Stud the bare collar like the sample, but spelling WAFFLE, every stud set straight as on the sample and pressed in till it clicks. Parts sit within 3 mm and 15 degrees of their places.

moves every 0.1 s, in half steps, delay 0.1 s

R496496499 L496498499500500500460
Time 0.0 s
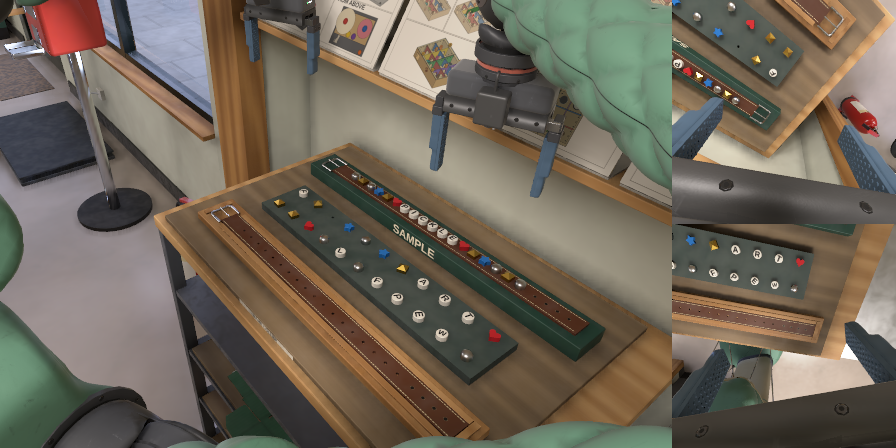C537 R545589394500600500588500453110e555545268 L478593495499600500412500547110e353560488

R496490499 L497502494500494500460
R498482498 L500512488500484500460
R498468498 L505528477500476500500
R496450499 L509544464500470498460
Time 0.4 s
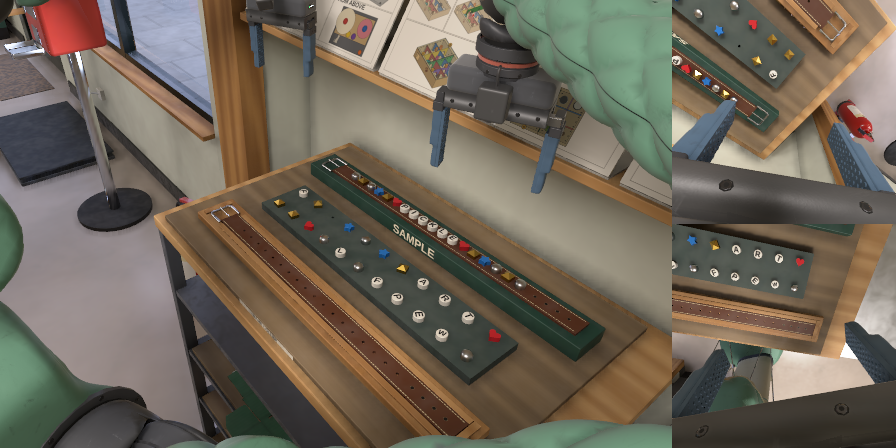C537 R545587394500600500588500453110e554544268 L478596494499600500409499541078e353560488

R496434499 L514560456500466498463e516504502
R496424501 L517570449500466500500e525504503
R498422498 L521576445500466500500e531506504
R498428498 L523578444500466500500e535510505
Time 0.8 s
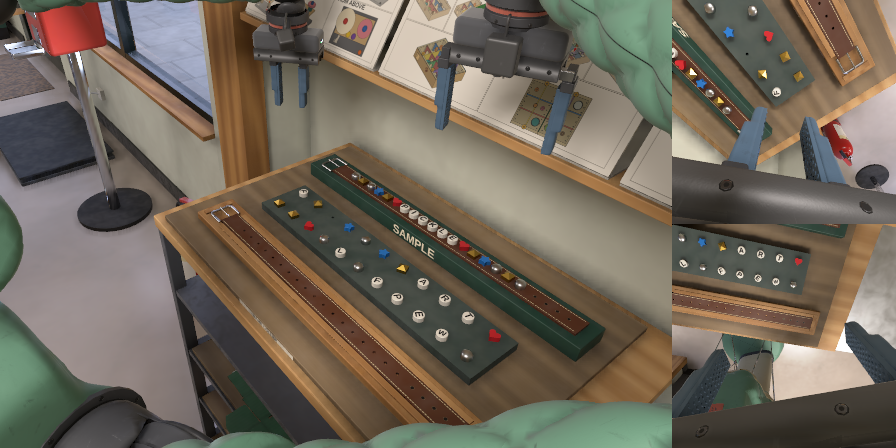C537 R545573394500600500588500453110e551540269 L482610484499600500401499517033e355559487

R496438501 L523578446500466500500e537510505
R496448501 L521578445500466498500e539510503
R496462499 L523578446500466498500e545508502
R495476497 L525576450500468498500e551512503
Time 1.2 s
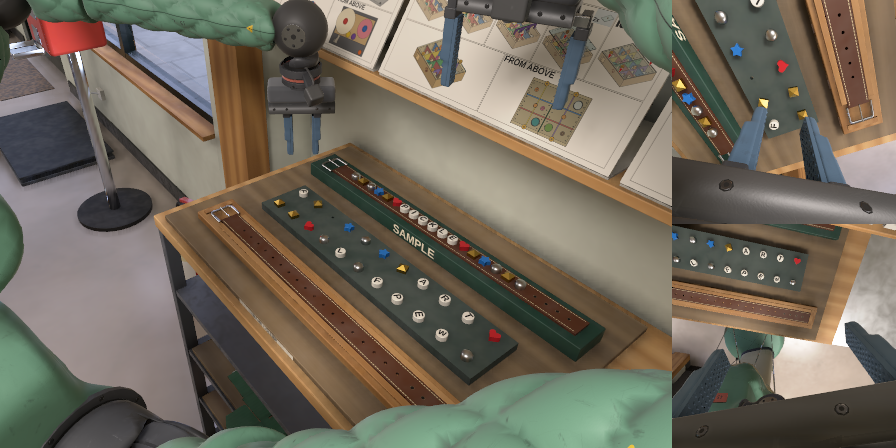C537 R545561394500600500588500453110e547535271 L487627473500600500400500492033e361560488

R498484498 L530578451500466500500e557512502
L528578458500466500500e559514500
L525574464500466498500e555514501
L518568471500468498500e547514502
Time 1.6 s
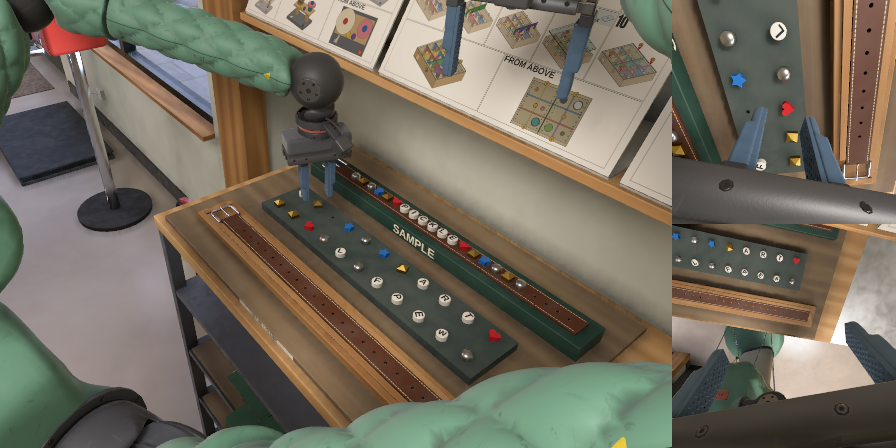C537 R546559394500600500588500453110e546534271 L494644463499600500406500467033e372561487

L511558480500468498500e540514500
L506546487500466498500e532512500
L501534492500470500500e526508498
L499518496500478500500e518506500
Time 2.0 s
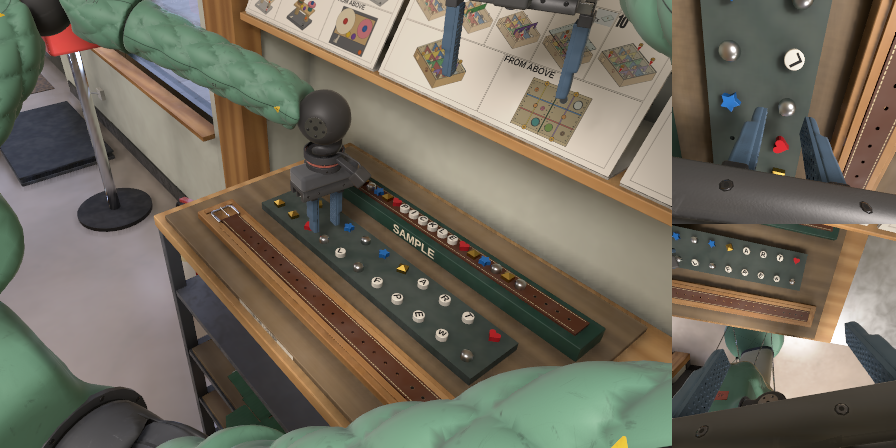C537 R545559394500600500588500453110e546534271 L497656459500600500416500445033e379562486

L498508498500486500500e512506500
Le508508503
hold
hold
hold
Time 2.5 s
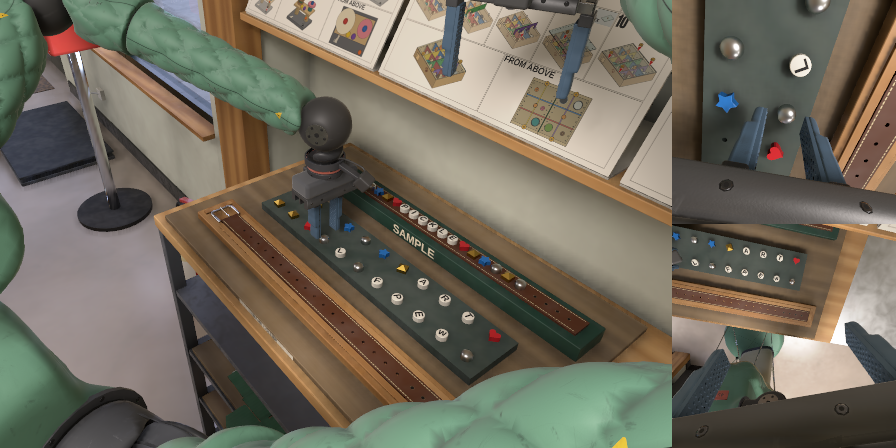C537 R545559394500600500588500453110e545534271 L497658459500600500421500438033e380562486

hold
R496496499
R494494497 L496496499
hold
R494496499 L496496499
hold
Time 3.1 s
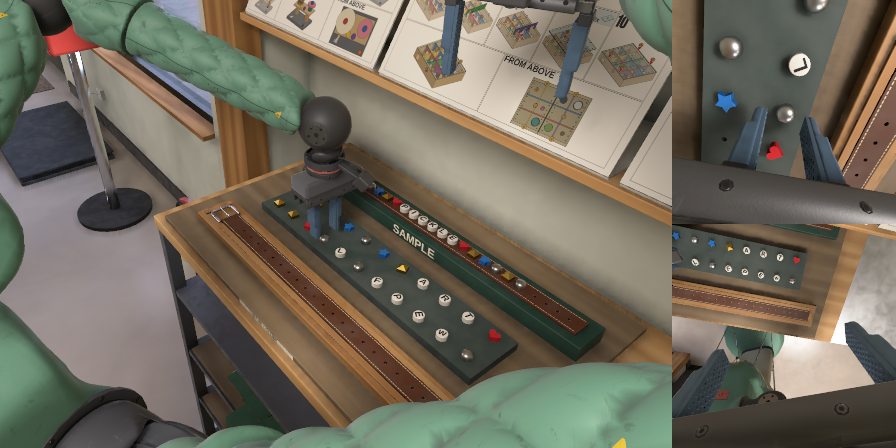C537 R545558394500600500588500453110e545534271 L497658459500600500421500438033e380562486

hold
L496508499
L495518497
L495518497
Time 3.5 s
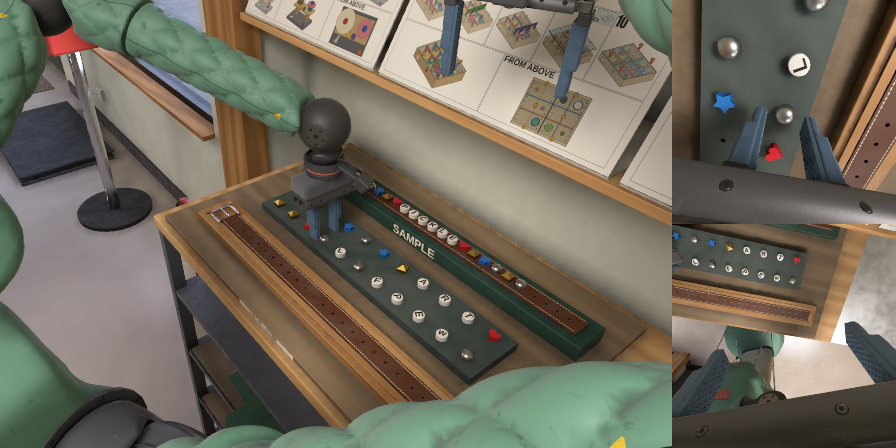C537 R545558394500600500588500453110e545534271 L496660459500600500421500438033e380562486

L496514499
hold
hold
hold
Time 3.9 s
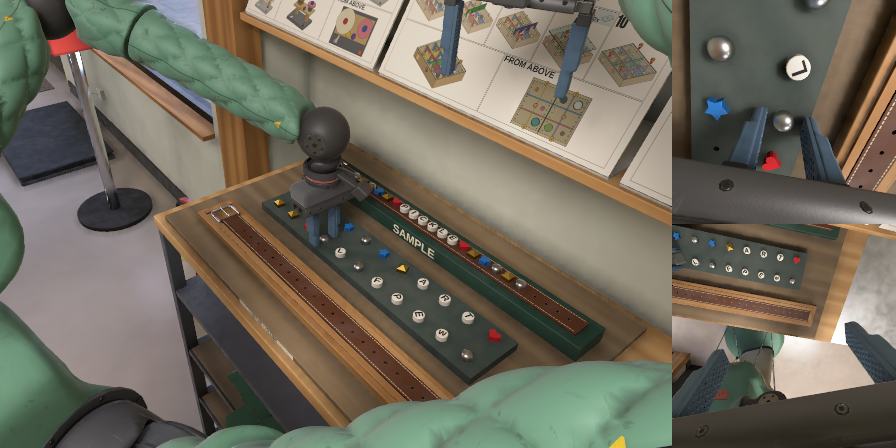C537 R545558394500600500588500453110e545534271 L496663459500600500421500439033e381564487

L498498500500500498467
L498498500
L498498498500500500500
L498496498
L498488498
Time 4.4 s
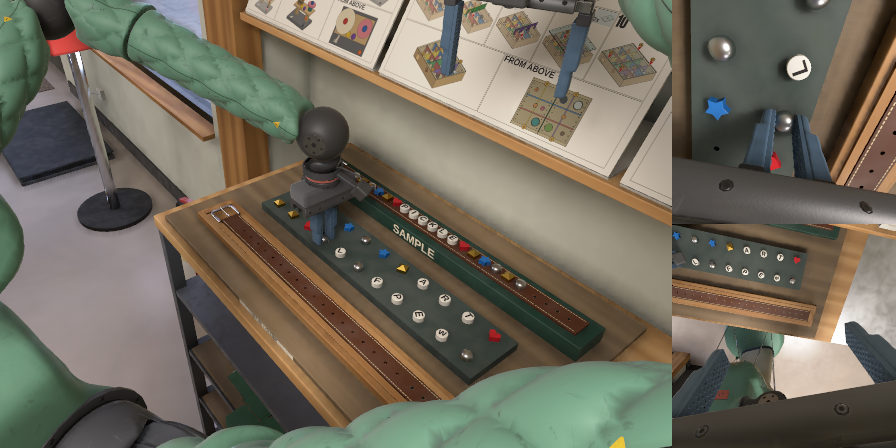C537 R545558394500600500588500453110e545534271 L496663459500600500421500439018e380564487

L498476500e503494495
L490466501
L480462501
L460466504
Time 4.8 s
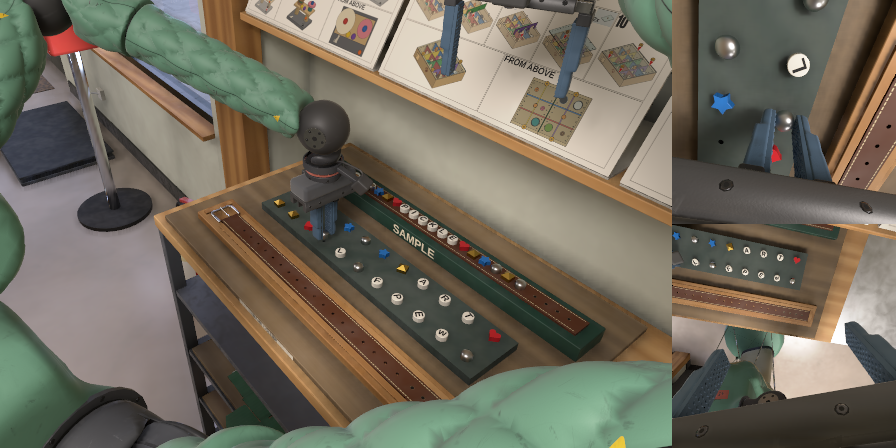C537 R545558394500600500588500453110e545534271 L496659459500600500421500439018e379561486

L441472508
L421480513e428496508
L407490515e417500510
L401496514e412504508
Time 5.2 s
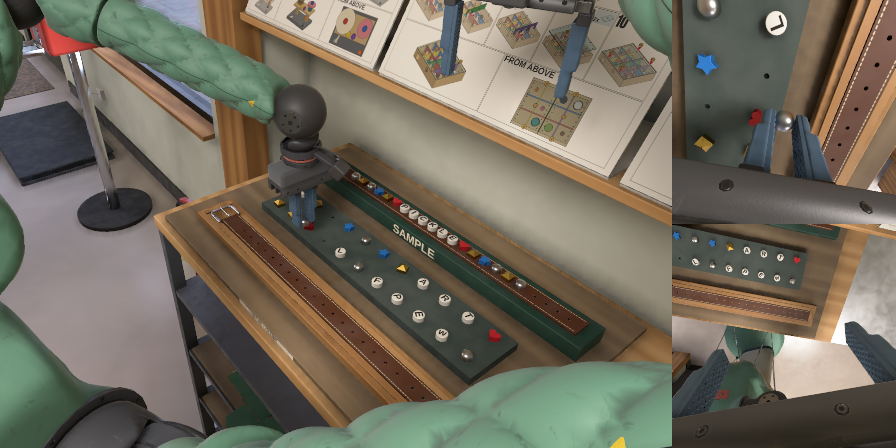C537 R545558394500600500588500453110e545534271 L485653461500600500421501439018e367559487

L405498513e416508508
L417500512e426512506
L435502509e444512504
L450506507e460512504
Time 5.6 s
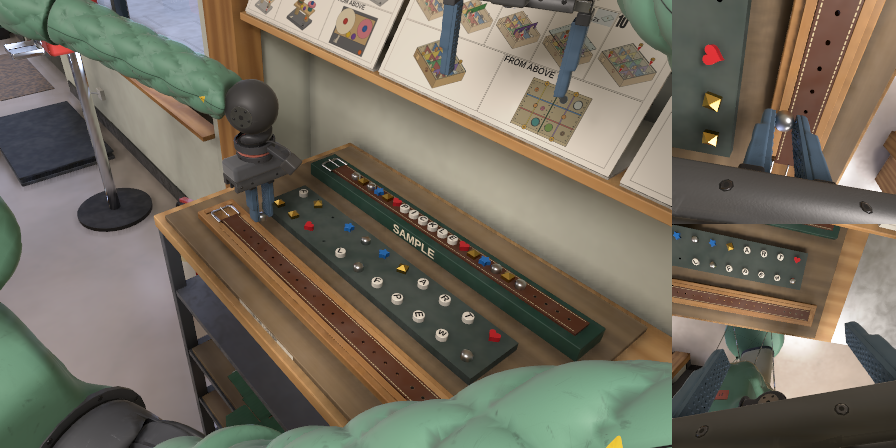C537 R545558394500600500588500453110e545534271 L466653464501600500421501439018e347560487

L468506502
L482504502
hold
L496498499
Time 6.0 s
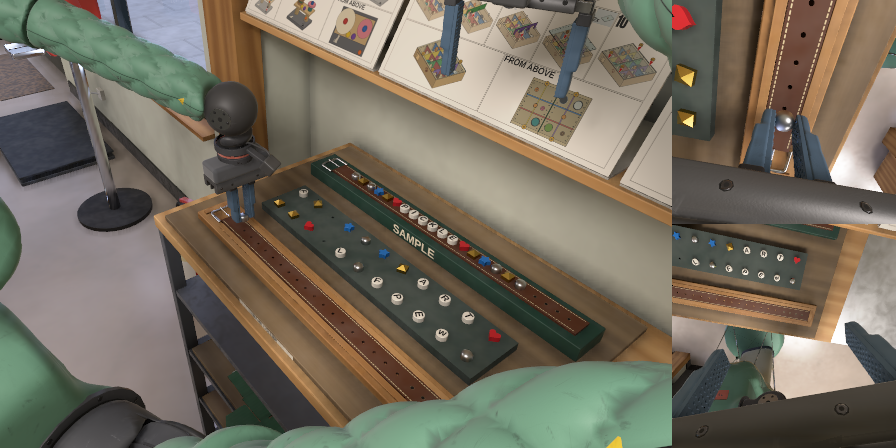C537 R545558394500600500588500453110e546534271 L458655465500600500421500439018e340561488

hold
hold
L498508500
L498518500
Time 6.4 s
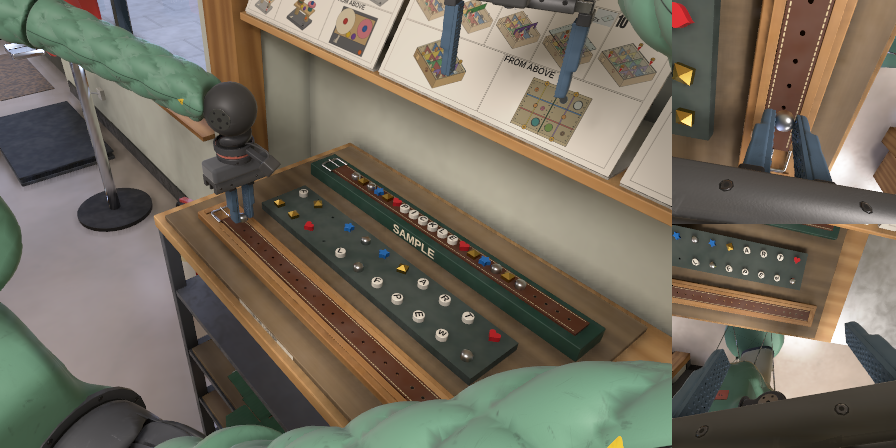C537 R545558394500600500588500453110e546534271 L458655465500600500421500439018e340561487

L496522501
L496520499
L498516498
L498512498
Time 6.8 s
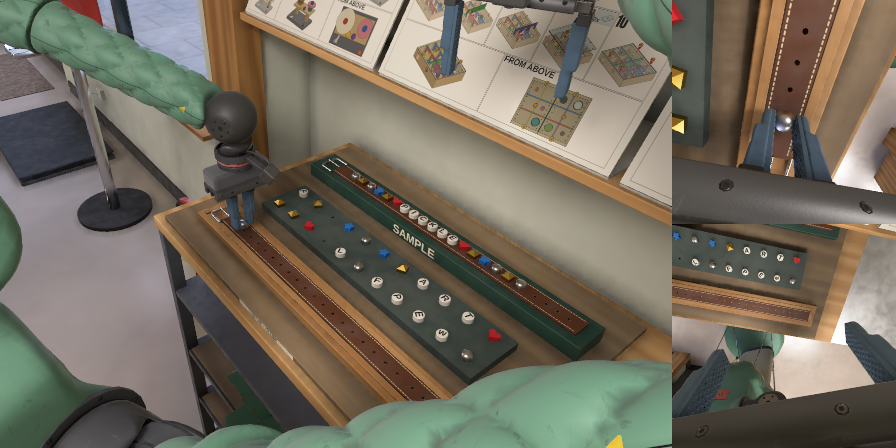C537 R545558394500600500588500453110e546534271 L458659465500600500421500438018e341563489

L498510498
L498510498
L498514500e513506504
L498516500
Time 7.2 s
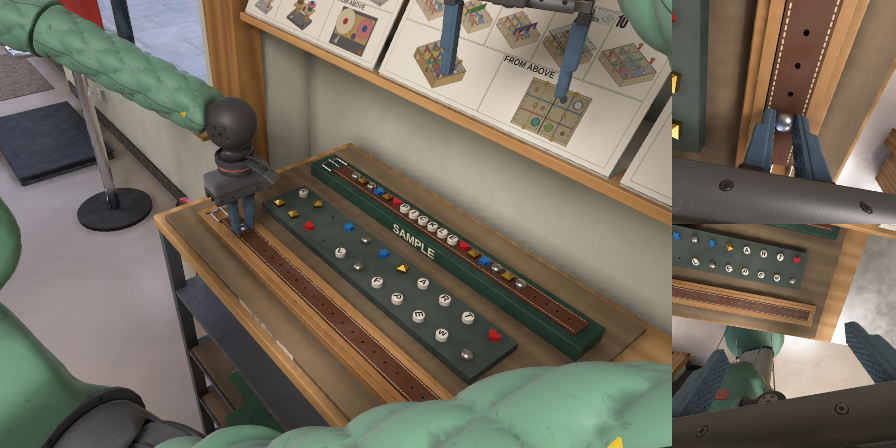C537 R545558394500600500588500453110e546534271 L458661465500600501421501439018e341564489

hold
hold
hold
hold
L498506498
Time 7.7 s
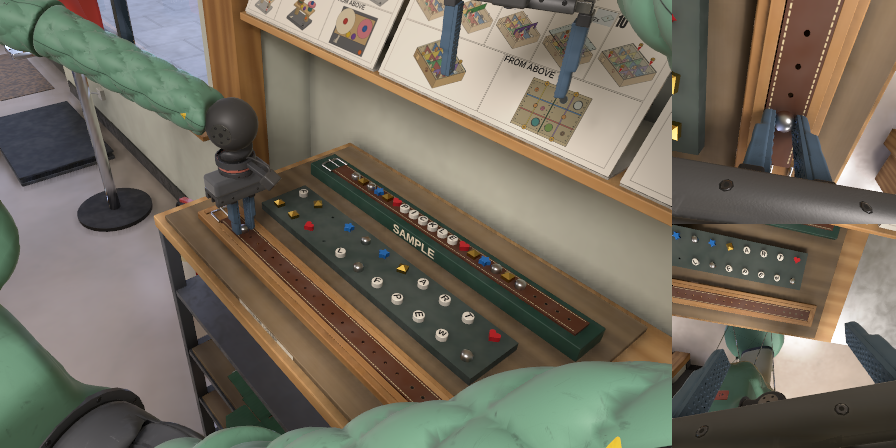C537 R545558394500600500588500453110e546534272 L458662465500600500421500439018e342563489

L498498498500500500515
hold
hold
L496496499
L496492499
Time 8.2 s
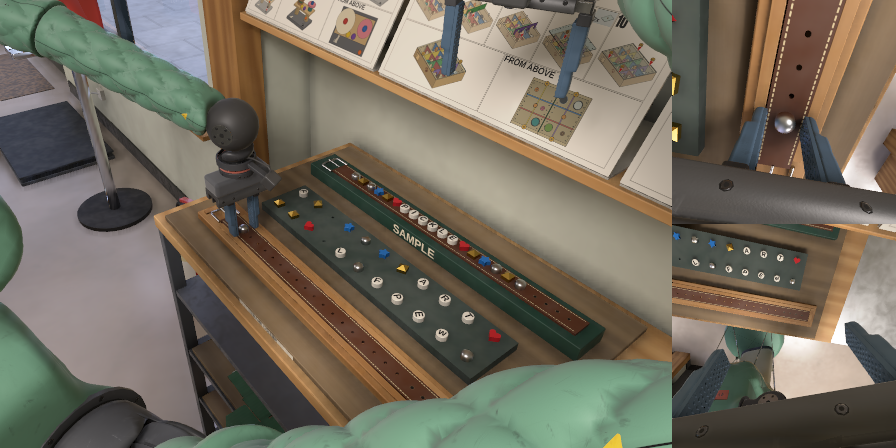C537 R545559394500600500588500453110e546534271 L458662465500600500421500439033e342564489

L498482500
L498472502
L503468510500502500500
L511472519
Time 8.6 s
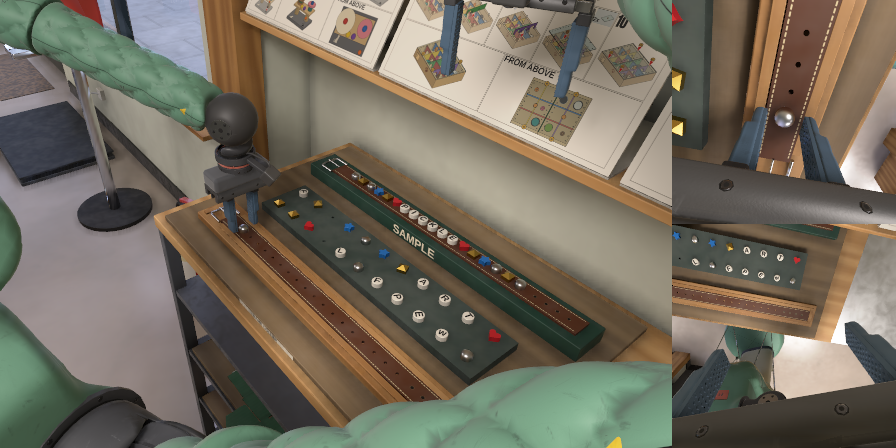C537 R545558394500600500588500453110e546534271 L458659465500600500421500438033e341563489

L524478539500502500500e519504505
L534482558500504500500e529510508
L542490567500504500500e536516513
L542498569500504500500e538522515
